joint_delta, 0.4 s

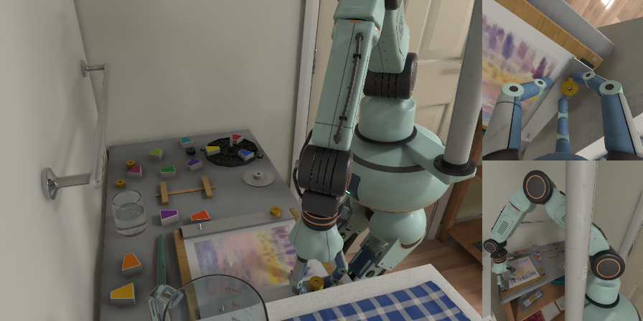R joints -45 38 100 -9 37 -41, 340 368 862, 0 0 -100, -5 100 0, 41, tips 0 -27 146, 30 10 147, -24 14 146. Torso joints 275. Base. Camera 599 806 1425, -23 -83 -51, -96 26 0

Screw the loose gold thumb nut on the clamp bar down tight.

R487497507495493519497t500500500i494504500m500499500 B500500500
